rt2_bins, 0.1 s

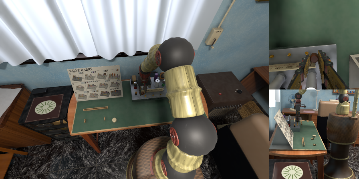R 574 -20 130, -1 1 -100, 16 99 1, 24. Base. Camera 49 174 959, 56 -13 -82, -23 -97 0

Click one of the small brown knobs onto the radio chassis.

0 128 121 122 128 128 130 224 128 128 128
